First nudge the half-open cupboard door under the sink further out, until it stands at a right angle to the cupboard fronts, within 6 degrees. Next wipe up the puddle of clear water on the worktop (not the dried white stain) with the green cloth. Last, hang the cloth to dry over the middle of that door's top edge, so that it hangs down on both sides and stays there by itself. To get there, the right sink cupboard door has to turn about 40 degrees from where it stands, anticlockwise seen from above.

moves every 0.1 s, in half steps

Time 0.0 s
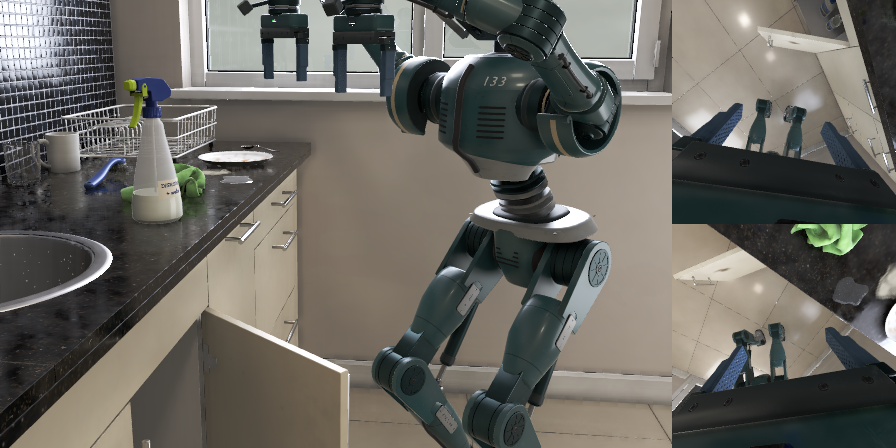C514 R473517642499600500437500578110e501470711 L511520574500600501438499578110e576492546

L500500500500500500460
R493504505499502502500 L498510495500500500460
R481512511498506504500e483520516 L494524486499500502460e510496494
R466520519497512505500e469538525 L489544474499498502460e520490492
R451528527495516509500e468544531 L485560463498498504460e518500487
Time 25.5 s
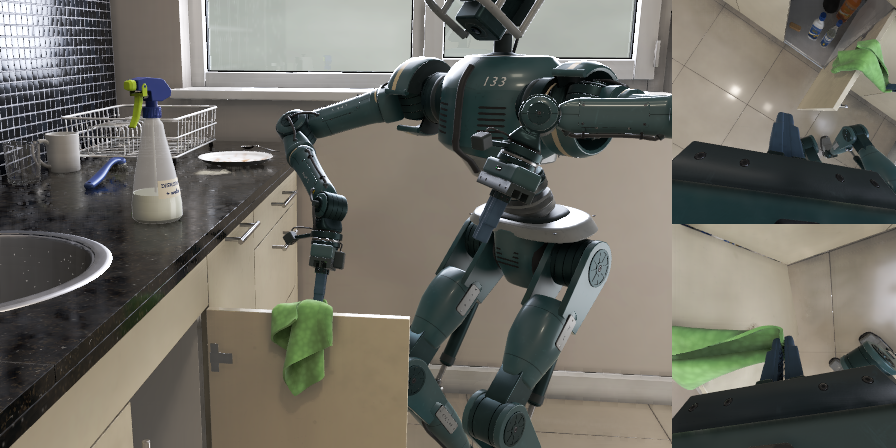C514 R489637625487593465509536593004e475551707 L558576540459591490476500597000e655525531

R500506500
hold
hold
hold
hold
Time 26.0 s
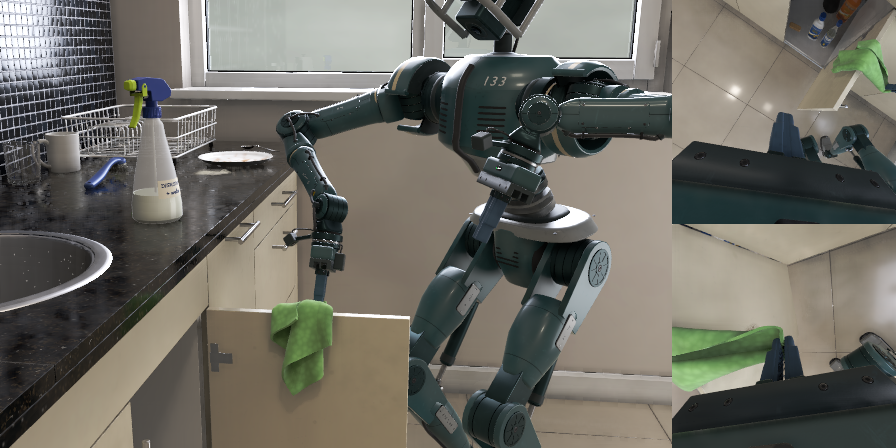C514 R489637625487593465509536593004e475552707 L558576540459591490476500597000e655525531

hold
R500500500500500500540
hold
hold
hold
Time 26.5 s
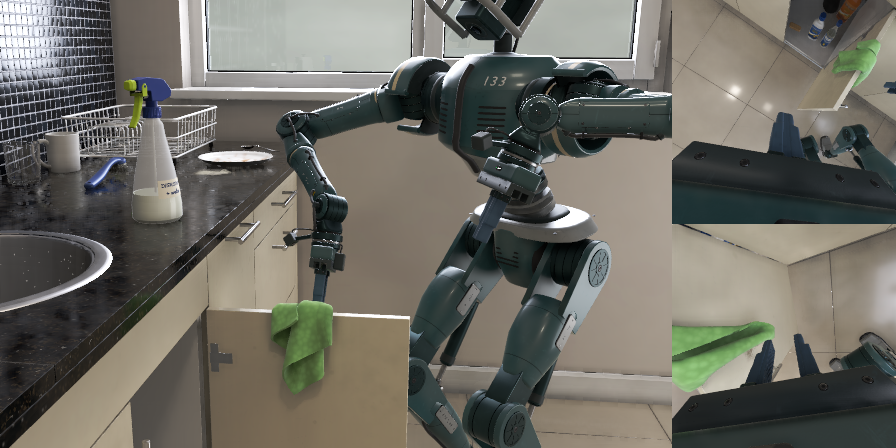C514 R489637625487593465509536593033e475552707 L558576540459591490476500597000e655525531

hold
hold
hold
hold
hold
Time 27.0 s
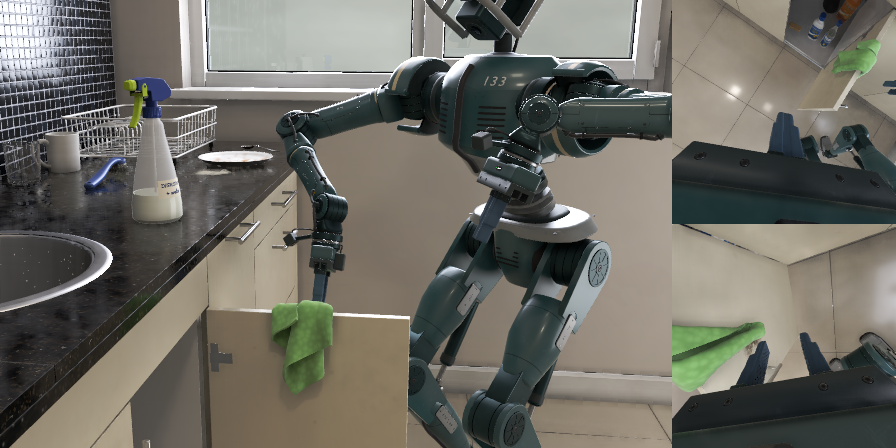C514 R489637625487593465509536593044e475552707 L558576540459591490476500597000e655525531

R501492507
R503482520
R510466534
R518452545
R527436545
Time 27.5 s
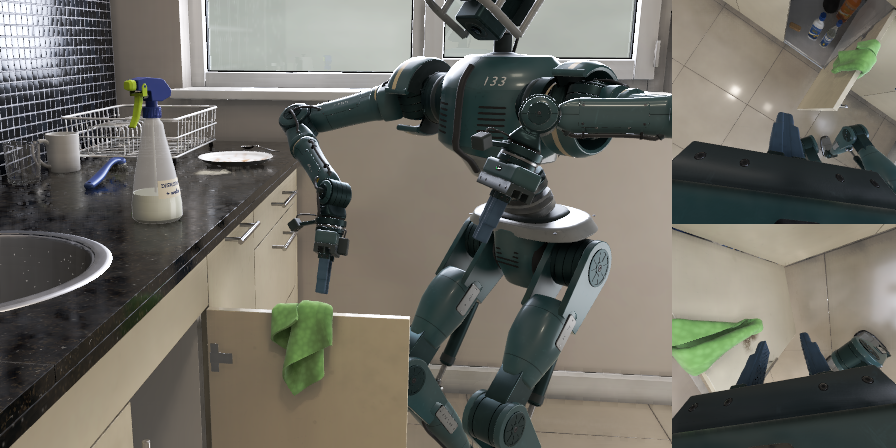C514 R492629633487593465509536593044e476548715 L558576540459591490476500597000e655525531

R536424539
R543424526
R544432515e501476516
R534446508e498482504
R524462506500500500500e499488502
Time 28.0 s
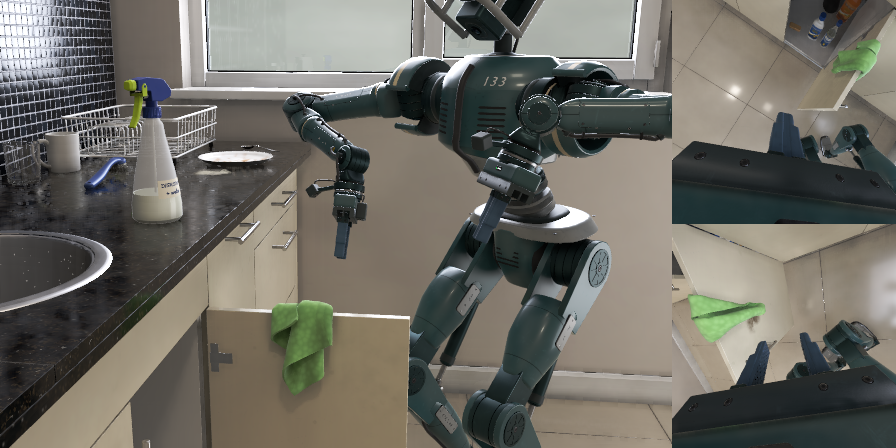C514 R502611638487593465509536593044e478541723 L558576540459591490476500597000e655525531

R514480503
hold
hold
R500500500
hold
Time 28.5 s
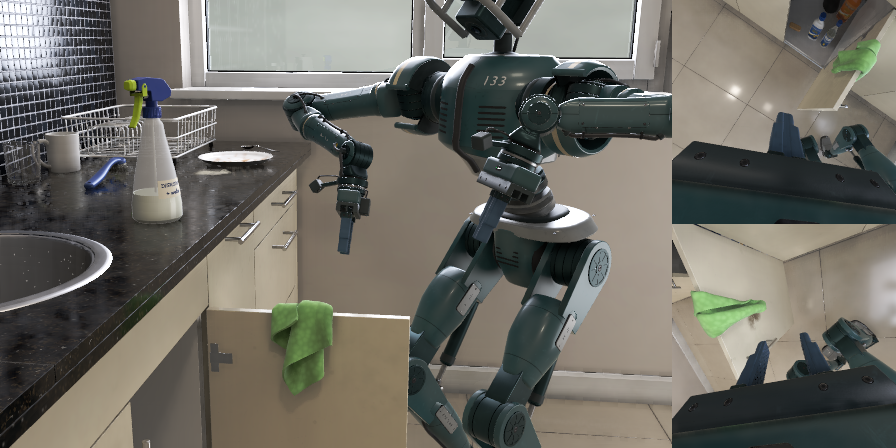C514 R503610638487593465509536593044e478541723 L558576540459591490476500597000e655525531

hold
hold
hold
hold
hold
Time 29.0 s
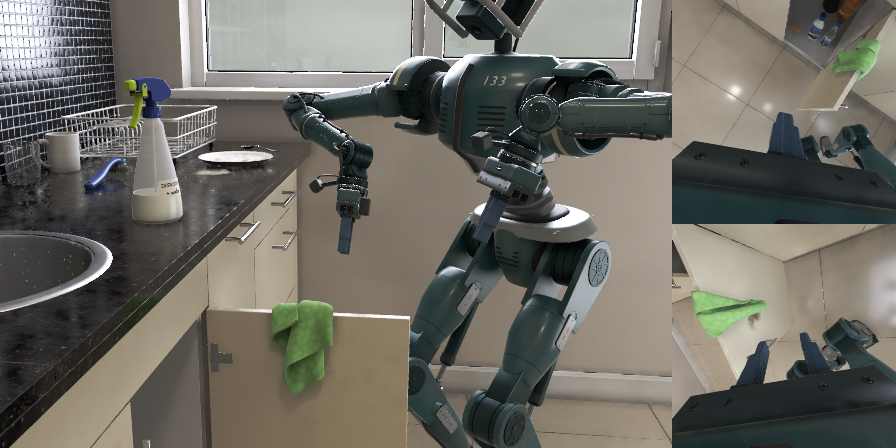C514 R503610638487593465509536593044e478541723 L558576540459591490476500597000e655525531

hold
hold
hold
hold
hold
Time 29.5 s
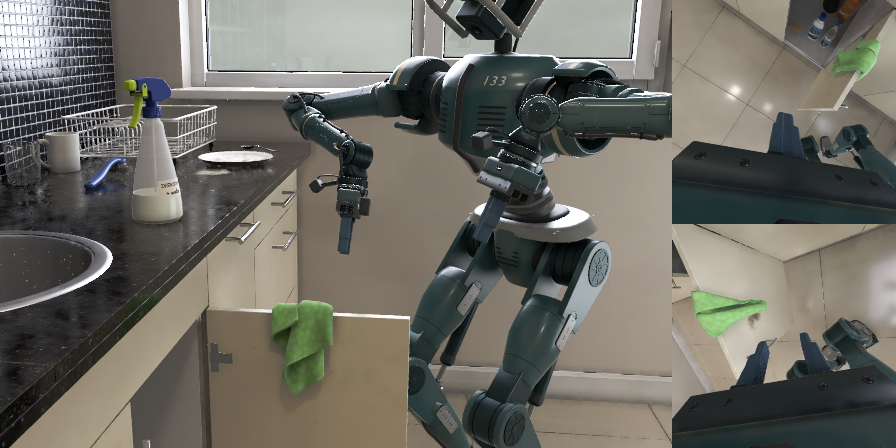C514 R503610638487593465509536593044e478541723 L558576540459591490476500597000e655525531

hold
hold
hold
hold
hold
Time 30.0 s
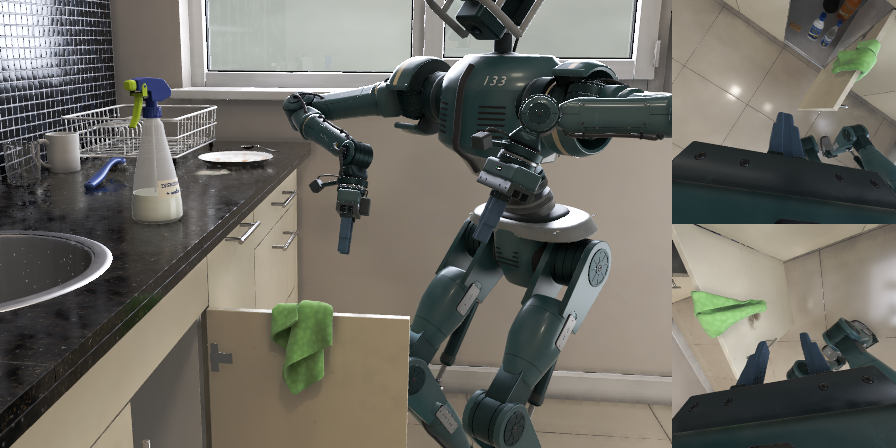C514 R503610638487593465509536593044e478541723 L558576540459591490476500597000e655525531

hold
hold
hold
hold
hold
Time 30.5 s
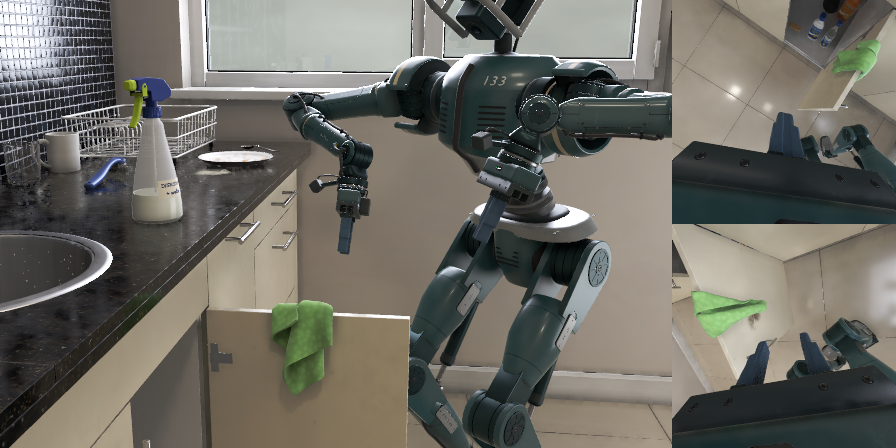C514 R503610638487593465509536593044e478541723 L558576540459591490476500597000e655525531

done
